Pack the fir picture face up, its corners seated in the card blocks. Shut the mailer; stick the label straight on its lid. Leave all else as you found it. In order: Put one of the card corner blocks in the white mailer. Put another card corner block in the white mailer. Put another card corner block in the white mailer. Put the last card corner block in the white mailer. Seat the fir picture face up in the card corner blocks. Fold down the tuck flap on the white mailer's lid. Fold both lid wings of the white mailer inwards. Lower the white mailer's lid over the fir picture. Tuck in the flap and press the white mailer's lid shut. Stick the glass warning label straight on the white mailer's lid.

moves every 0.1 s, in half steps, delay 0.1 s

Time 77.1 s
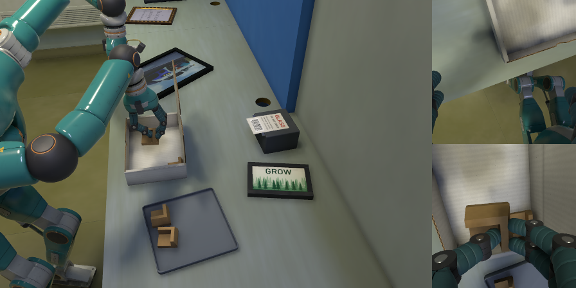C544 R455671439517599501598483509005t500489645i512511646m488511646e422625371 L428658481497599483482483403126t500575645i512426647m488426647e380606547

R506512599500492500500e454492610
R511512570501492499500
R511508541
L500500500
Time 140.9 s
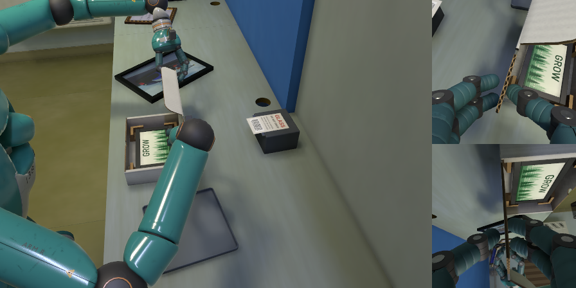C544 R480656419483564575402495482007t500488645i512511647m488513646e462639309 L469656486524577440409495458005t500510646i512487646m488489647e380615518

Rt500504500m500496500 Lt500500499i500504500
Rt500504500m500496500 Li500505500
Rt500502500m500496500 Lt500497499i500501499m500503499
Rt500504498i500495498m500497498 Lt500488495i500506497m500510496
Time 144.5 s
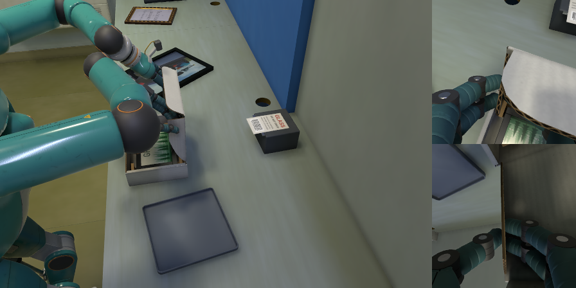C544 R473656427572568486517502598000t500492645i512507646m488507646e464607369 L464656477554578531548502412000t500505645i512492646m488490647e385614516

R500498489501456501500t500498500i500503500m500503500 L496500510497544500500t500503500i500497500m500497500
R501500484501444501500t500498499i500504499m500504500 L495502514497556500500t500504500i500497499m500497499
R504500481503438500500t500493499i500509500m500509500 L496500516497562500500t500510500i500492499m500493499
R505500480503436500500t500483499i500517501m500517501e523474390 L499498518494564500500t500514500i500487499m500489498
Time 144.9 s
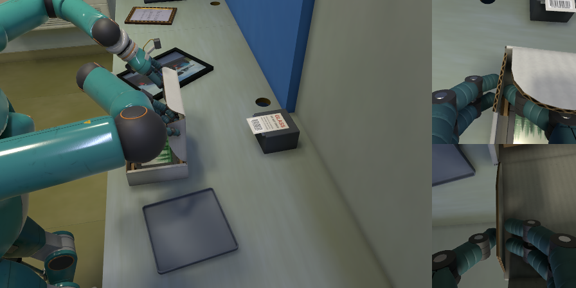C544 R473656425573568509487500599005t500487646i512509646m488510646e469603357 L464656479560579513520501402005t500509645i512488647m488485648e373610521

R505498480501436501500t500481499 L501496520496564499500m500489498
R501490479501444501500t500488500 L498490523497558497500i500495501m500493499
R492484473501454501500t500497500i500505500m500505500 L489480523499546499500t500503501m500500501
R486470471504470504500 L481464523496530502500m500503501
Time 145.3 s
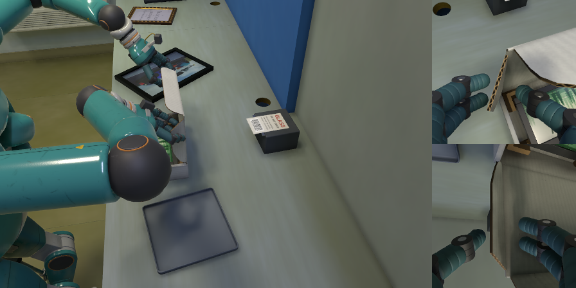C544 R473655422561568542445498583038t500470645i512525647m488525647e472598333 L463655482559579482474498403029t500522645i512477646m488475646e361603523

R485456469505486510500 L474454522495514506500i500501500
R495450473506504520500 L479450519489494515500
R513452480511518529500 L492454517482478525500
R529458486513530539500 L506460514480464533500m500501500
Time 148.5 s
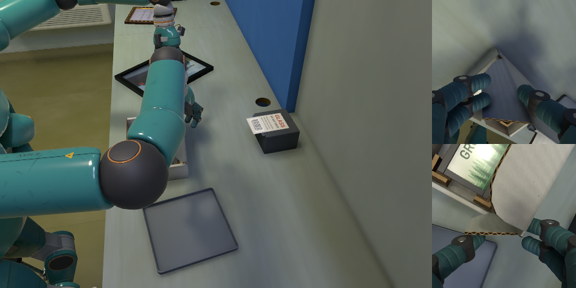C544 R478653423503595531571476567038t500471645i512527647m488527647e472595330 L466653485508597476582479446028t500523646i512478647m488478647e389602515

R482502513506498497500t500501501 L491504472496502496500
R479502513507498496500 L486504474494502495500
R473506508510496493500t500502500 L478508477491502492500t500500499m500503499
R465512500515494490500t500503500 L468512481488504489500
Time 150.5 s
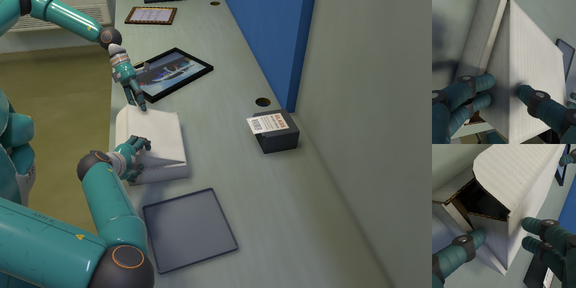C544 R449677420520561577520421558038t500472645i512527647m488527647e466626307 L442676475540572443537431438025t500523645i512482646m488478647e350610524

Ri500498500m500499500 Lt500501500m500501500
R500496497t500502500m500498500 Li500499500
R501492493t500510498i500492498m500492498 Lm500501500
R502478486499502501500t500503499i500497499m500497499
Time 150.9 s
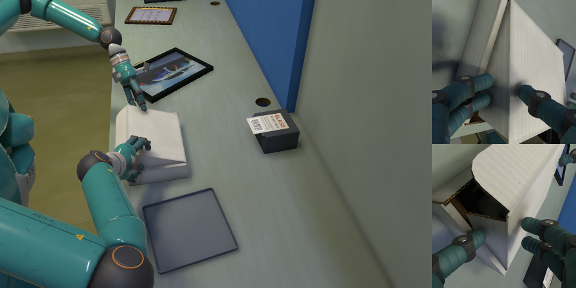C544 R449676420520561577520421558037t500472645i512526647m488526647e466625307 L441676475540572443538431438027t500524645i512480646m488478647e350609524

R501460482497504503500t500510497i500491498m500492498 Lt500499500
R497444497493512510500t500497501i500502501m500502501
R490436526486522517500e529448568
R473446552480534525500e535456626
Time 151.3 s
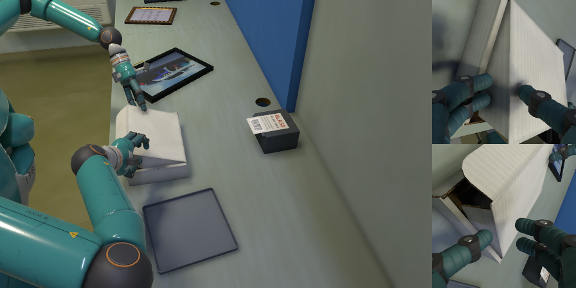C544 R449668417521563574526423558023t500480643i512519645m488520645e467619307 L441676475540572444538431438027t500523645i512480646m488478647e350609524

R458460571475544529500e525470672
R447478574473550529500e506482687
R444494565471554528500i500501500e482490677
R452504557472556524500e467496655
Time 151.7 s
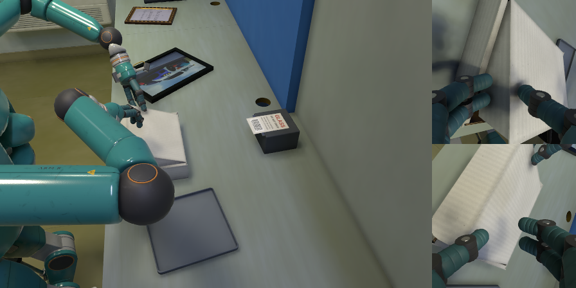C544 R441660430527580554558442557031t500475645i512523647m488524646e472612340 L442676475539572443538431438027t500523646i512480646m488478647e350609524

R462510549474558519500
R472512542475558515500
R480508536476556511500e452492592
R487506523482544508500e463474566 Lm500501500
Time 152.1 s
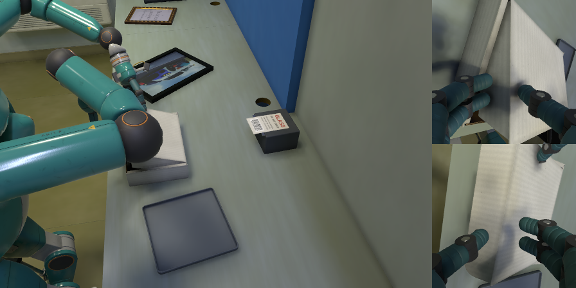C544 R432662441530592523586463535032t500475645i512524647m488524646e463612370 L442676475539572443538431438028t500524646i512480646m488477647e350609524

R492504514487530505500e476474540
R497504506493516502500e487488520
hold
hold
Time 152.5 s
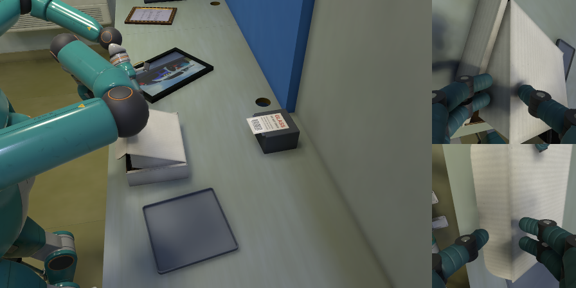C544 R430663444530595505594469517032t500475645i512524647m488524646e457608380 L442676475540572443538431438028t500524646i512480646m488477647e350609524

hold
R504508501
R506516503500500503500
R510526504 L500500500
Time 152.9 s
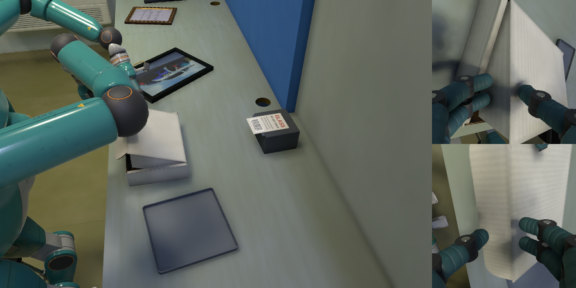C544 R430663444531595505594469517032t500475645i512524647m488524646e457608380 L442676475540572443538431438028t500524646i512480646m488477647e350609524

R511532505500500503500 L500496503
R509526503 L499484513
R504514501 L499472524i500499500
R501508501 L511464527501502501500i500498500
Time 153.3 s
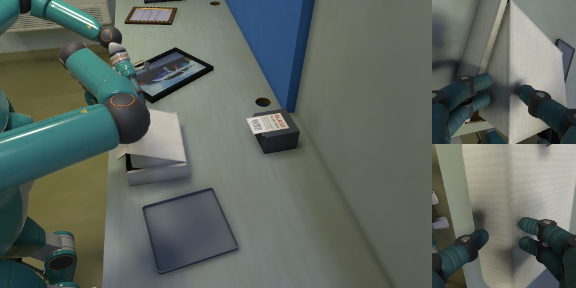C544 R432669444529596505594471517032t500475645i512524647m488524646e457611379 L441675476539572443538431438027t500523646i512480646m488478647e349608524

L530464523506506503500
L565478512510510504500
R503500500 L595496498514512505500
L606506484520516508500
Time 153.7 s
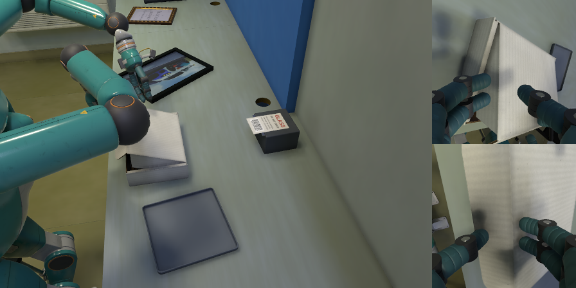C544 R432670445529596505594471517032t500475645i512524647m488524646e457612379 L448668481536575445536434434028t500523646i512478647m488478647e355609524

L604510471523520508500
R500500500 L589522452524524509500
L574534435524526512500
L565544421523524511500
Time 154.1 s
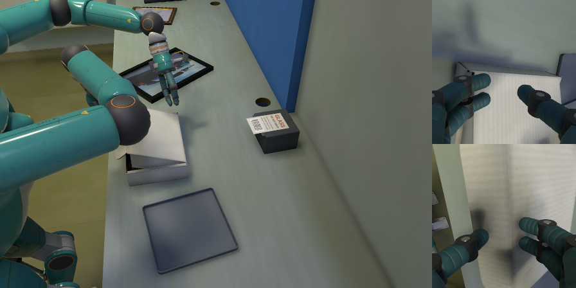C544 R433670445529596505594471517032t500475645i512524647m488524646e457612379 L469671475523585452529447420028t500523646i512478647m488478647e383617517

L555548415520520508500
L535550413517516508500e578510434
R500502500501500496500 L519544419513514507500
R501504501504500484500 L500530442507508504500
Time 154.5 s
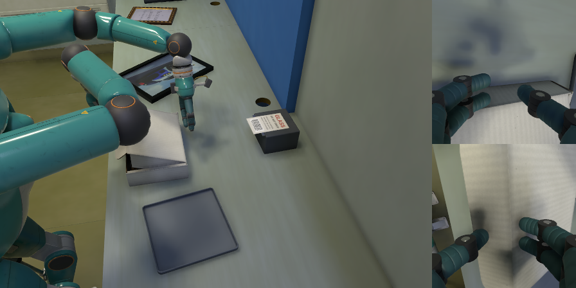C544 R433670445529596505594471517032t500475645i512524647m488524646e457612379 L481681458509593463519462409028t500523646i512478647m488478647e405620501

R501508501503500476500 L486518468
R506512503503500473500 L483506486500502500500
R514518502503500476500 L486502495
R524520503503500491500 L493500499500500500500
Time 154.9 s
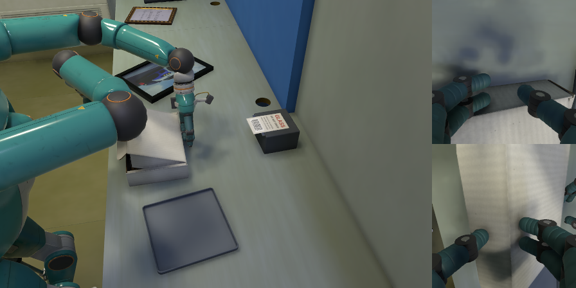C544 R434672445543590508589457516032t500475645i512524647m488524646e455611382 L479686449506594466516466407028t500523646i512478647m488478647e408622498

R527522503499500504500
R517526502499500501500t500501501
R500530500503500491500e493508507
R491526497502500486500t500501500i500499500
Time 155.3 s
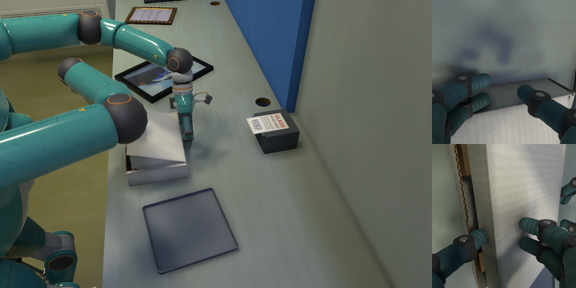C544 R438676446545589508587454516034t500473645i512524647m488524646e455613381 L479686449506594466515466407028t500523646i512478647m488478647e408622498

R489518498502500486500t500505498i500496499m500497499 Lm500501499
R493510499501500490500t500506498i500495499m500495499
hold
hold
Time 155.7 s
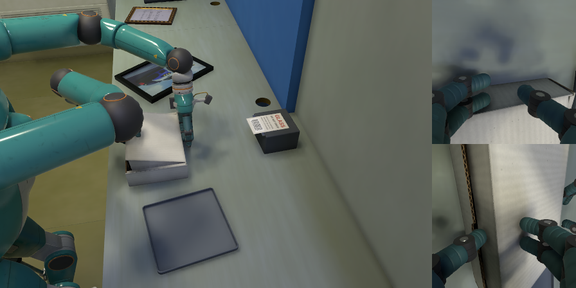C544 R436680445553584510583446515034t500473645i512525647m488524646e453614384 L479686449506594466515466407028t500523646i512478647m488478646e408622498

hold
R497502500499500507500t500502499i500497499m500498499
R494502500498500517500t500501500i500501500m500501500
R489504500494500530500t500499500 Lm500501500
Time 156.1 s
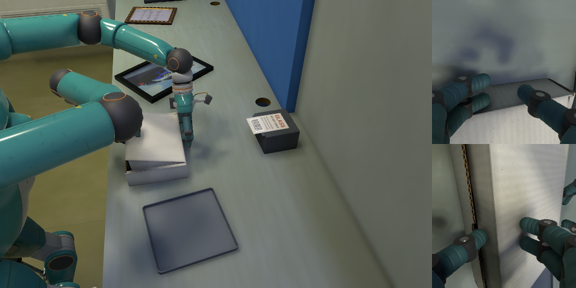C544 R435680445553585510583447515034t500473645i512525647m488524647e453614384 L479686449506594466515466407028t500523646i512478647m488478646e408622498

R486506500493500540500
R489510500493500543500t500501500
R490514499494500541500t500501500 L501498501
R490518499494500536500i500496499 L507490501
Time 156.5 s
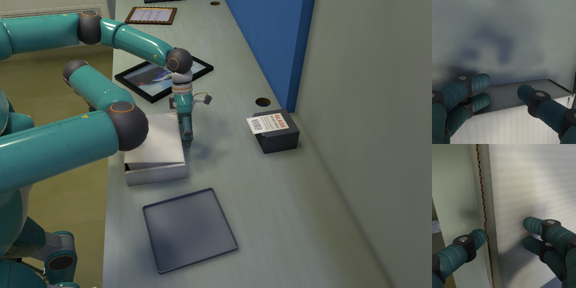C544 R433681445530595505594469517038t500473645i512528647m488528647e456617380 L479686449506594466516466407028t500523646i512478647m488478646e408622498

R493520499495500528500m500496499 L510478501
R494522500496498519500i500495499 L511464502
R496522499i500494499 L511454502
R496520499m500498500 L509446503
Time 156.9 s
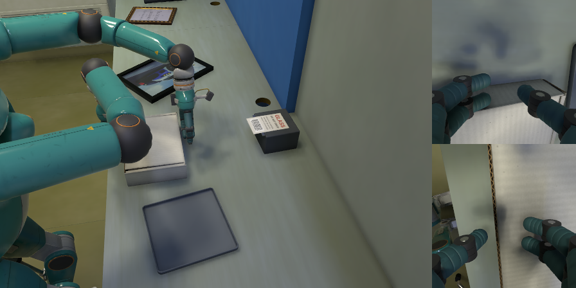C544 R432684445512599502598488517036t500474645i512529647m488526646e457622376 L480682449506594466516466407027t500523646i512478647m488479646e409620498

R496516499m500500501 L504444501m500499500
Ri500493500 L503454500
R496512499499500504500m500502501 L501470501
Ri500492500 L501484501
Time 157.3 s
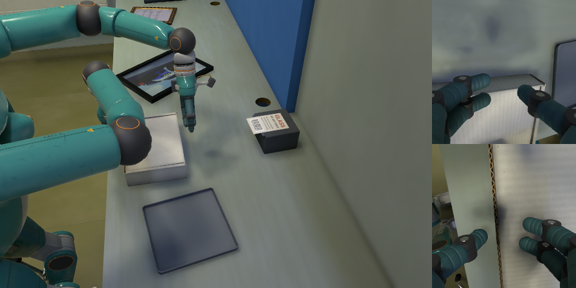C544 R432685445512599503598488518035t500474645i512528646m488524646e457623376 L481670449506594466516466407028t500523646i512478647m488478646e410614498

hold
Ri500492500
Rm500503501
Ri500491500
hold
Ri500491500m500503501
Ri500491500m500503501 L503500503
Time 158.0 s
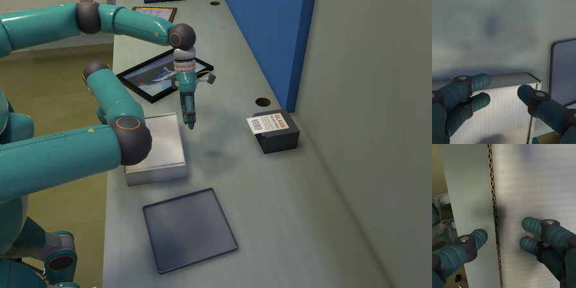C544 R432685445512599503598487517035t500474645i512527647m488525646e457623376 L482668449505594466516466407028t500523646i512478647m488478646e410613498

hold
Ri500490499
L499500501
hold
R493510499t500504500i500491499m500495500 L495500506t500495500i500505500m500504500
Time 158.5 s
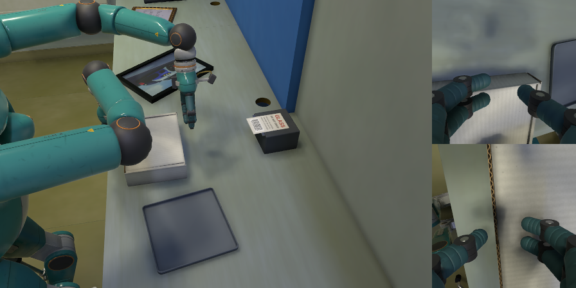C544 R432685445512599503598487517035t500474645i512526647m488525647e457623376 L482668449505594466516466407028t500523646i512478647m488478646e410613498

R493506499i500493499e501496501 L488502513497500500500
R494492497t500504500m500494499 L473502526493500499500t500495500m500504500
R499472499t500501500i500499499m500497499 L453502541489500498500t500495500i500505500m500504500
R514456500501500496500t500505499i500497499m500495499 L439502553486500498500t500495500i500505500m500504500
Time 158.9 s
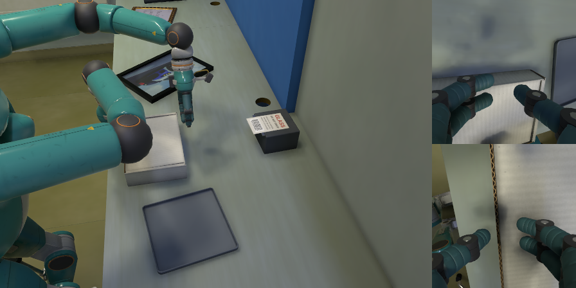C544 R431685445511599502598489518027t500477645i512521646m488523647e458621376 L479669452506593464516464408020t500519645i512482647m488481646e406614502

R535456497504498484500t500510497i500493498m500492498 L428506562483500498500t500495500i500505500m500504500
R562466492505498474500t500501500i500499500m500499500 L428506562483500498500t500495500i500505500m500504500
R589476487507498466500t500506499i500495499m500495499 L434504559484500499500t500495500i500505500m500504500
R603482487509498462500t500496502i500503501m500502501 L448504544487500499500t500495500i500505500m500504500
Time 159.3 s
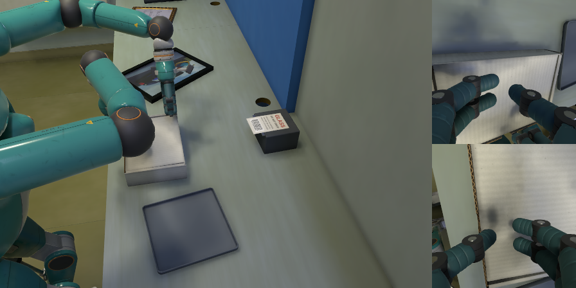C544 R439676444522597505596478518016t500484644i512516645m488517645e460615374 L464669465508588454515453413009t500513645i512487647m488485646e388615514

R610480488507498460500i500502501m500502501e519466471 L466504531492500500500t500495500i500505500m500505500
R609480495507498463500e515468475 L481502518t500495500i500505500m500505500
R609478504507498463500e511476480 L493502507497500500500i500505500m500505500
R609486512507498463500e505488489 Lm500505500
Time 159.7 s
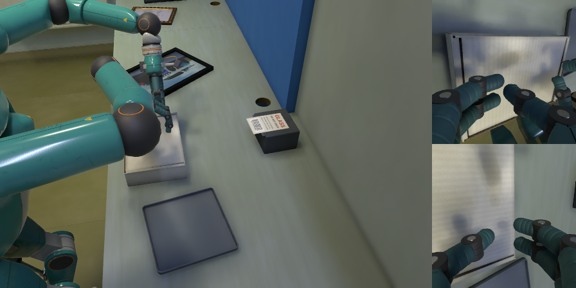C544 R463671443548587511585451517021t500481645i512518646m488518646e464608368 L456670472509585448514447416000t500507646i512493647m488490646e378615519

R610494520506498464500e501498499 Li500501500m500501500
R611506528507498466500e496510507 Lt500495498i500504498m500503499
R610520532507498466500e491524516 Lt500491495i500507496m500506497
R606526531506498467500e487530523 Lt500486492i500511494m500510495
